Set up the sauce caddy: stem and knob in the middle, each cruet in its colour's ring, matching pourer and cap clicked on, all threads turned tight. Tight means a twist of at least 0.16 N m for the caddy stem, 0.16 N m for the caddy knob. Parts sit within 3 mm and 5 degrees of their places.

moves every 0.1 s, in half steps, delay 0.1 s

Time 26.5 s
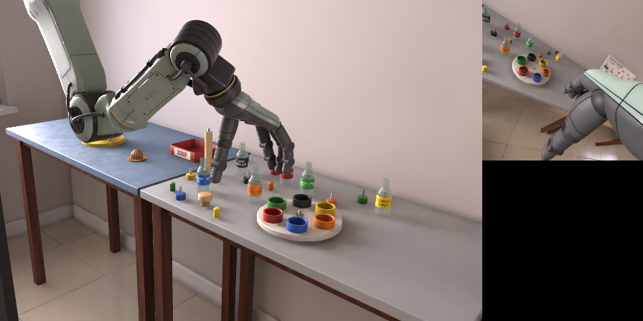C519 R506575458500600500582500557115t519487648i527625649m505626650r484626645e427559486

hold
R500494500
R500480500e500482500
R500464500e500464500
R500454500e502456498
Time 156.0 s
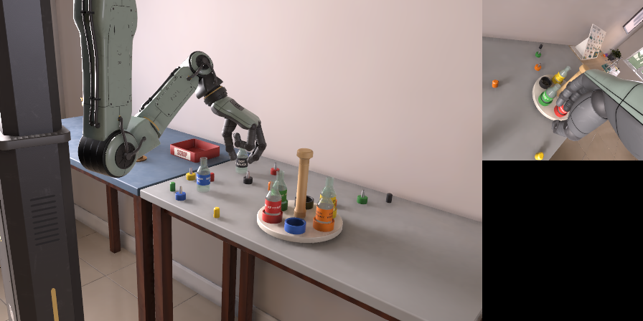C519 R502598549501600499598499481030t519532648i531580650m508581649r487548579e433577483

R426518603502464502500
R424522600502470502500
R425524596502478502500
R430528591502482502500
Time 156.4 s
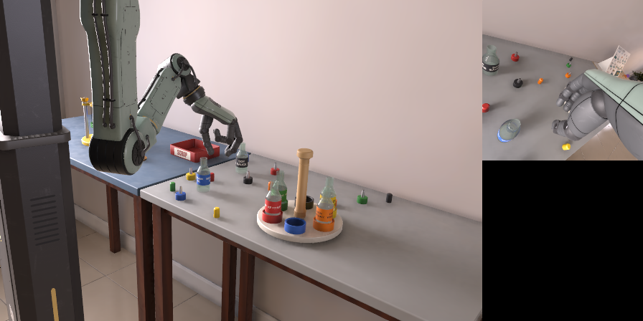C519 R486601571501600499600499506030t519532648i531580650m508581649r487548579e437577487

R444526570502488502500
R463522546502494504500
R481514524502496502500
hold
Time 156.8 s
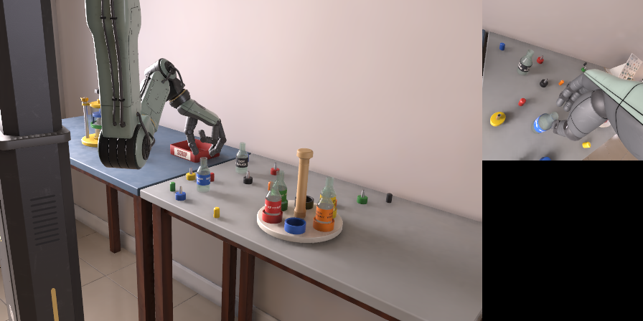C519 R476606584501600500599499513030t519532648i531580650m508581649r487548579e438577495

hold
R502518498502500502500
R502536498t500503500i500497500m500496500
R502534498500500502500t500504500i500496500
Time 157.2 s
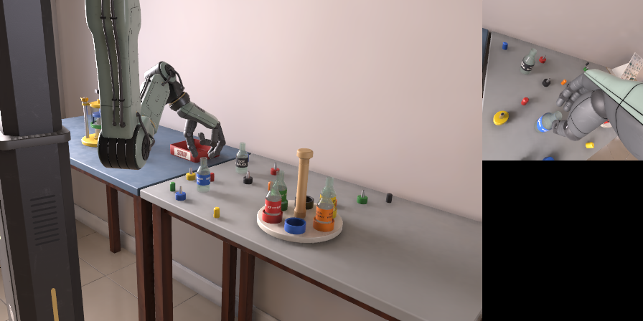C519 R475610585500600500599500514030t519532648i531580650m508581650r487548579e438577495

R500524500m500496500
R500514500t500503500i500496500m500496500
Rt500503500i500496500m500496500
Rt500503500i500496500m500496500
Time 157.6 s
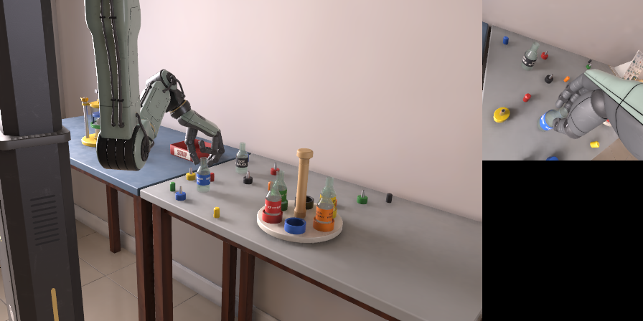C519 R475614585499600500599501514020t520536648i531575650m508575650r487548579e438577493

Rt500503500i500496500m500495500
Rt500501500i500496500m500500501
Rt500499500i500496500m500501500
Rt500505499i499499500m500497499
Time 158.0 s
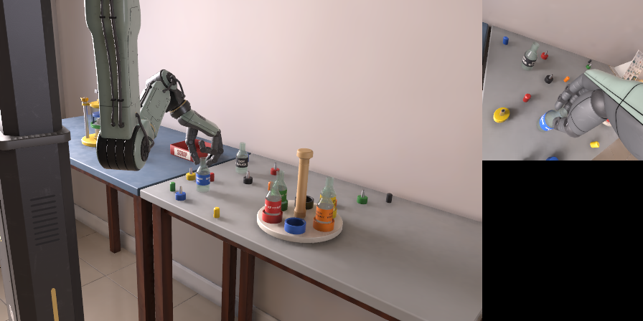C519 R475614585499600500599501514016t520537649i531571650m508573650r487548579e438577493

Rt501515496i499496498m500492497r500500497
Rt501514496r500500496
Rt501514496i499495498
Rt501515496i499493498m499492497r500500497
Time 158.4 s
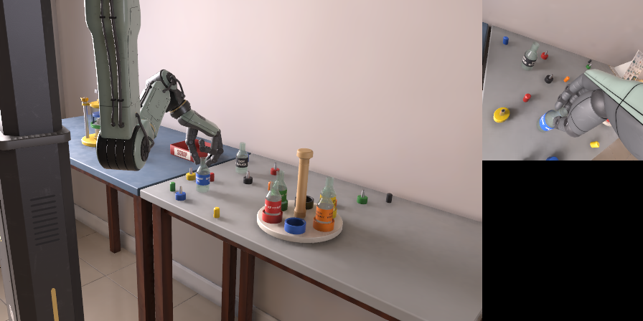C519 R475614585499600500599501514013t520539648i531571649m509572650r487548576e438577493

Rt501516495m499491496r500500497
Rt502517495i498492498m499490496r500500497
Rt502518494i498492497r500501497
R500488500r500501497
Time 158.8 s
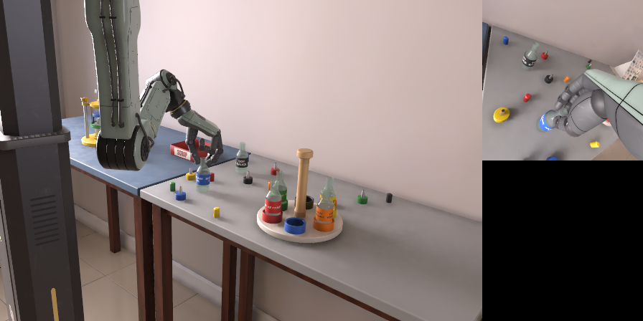C519 R475614585499600500599501514012t520540648i531570650m508571650r487549572e438577493

R502474498t501519494i499491497r500501497
R516464486500500498500m500490495r500501497
R532460467t501520493m500489495r500501498
R552452447500500496500t501523492i498490496m499487494r500502498
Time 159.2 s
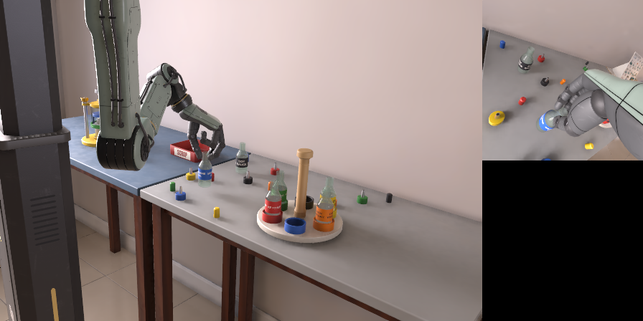C519 R478608583500600500599500514011t520540648i531570650m508571650r486550569e438577493

R568444431i497489496
R575440424500498496500
R577442424498498496500i498490496
R574446428
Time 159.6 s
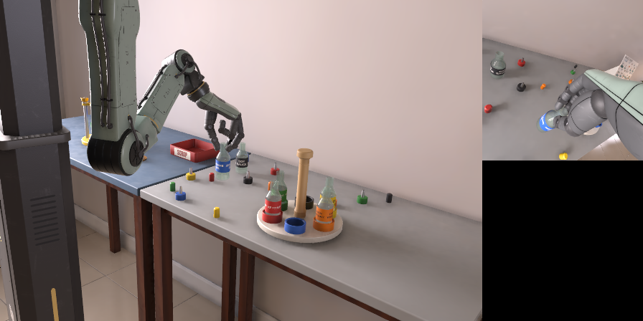C519 R493596567502600501599498515011t520540648i530570649m507571650r486552567e436577486

R570450431
R568454433
R566456435
R564460435
